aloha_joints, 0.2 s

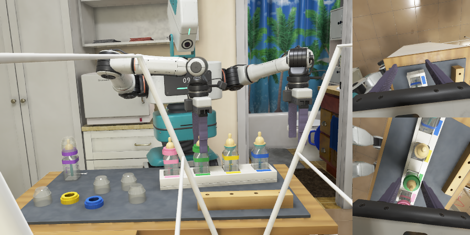R joints 110 18 -103 87 -70 85 -23, 474 -55 991, 0 0 -100, 100 -3 0, 63. L joints 110 40 -104 80 105 -91 -68, 535 260 1001, 0 0 -100, 96 -26 0, 90. Torso joints 345. Base. Camera 1483 -352 1285, -96 21 -18, 22 97 -5
[1.913, 0.705, -1.821, 1.391, 1.829, -1.595, -1.180, 0.70, 1.922, 0.319, -1.795, 1.514, -1.229, 1.487, -0.402, 0.50, 0.345, 0.000, 0.000, 0.000]

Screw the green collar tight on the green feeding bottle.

[1.913, 0.705, -1.821, 1.392, 1.828, -1.595, -1.179, 0.70, 1.895, 0.323, -1.761, 1.516, -1.258, 1.510, -0.898, 0.50, 0.345, 0.000, 0.000, 0.000]
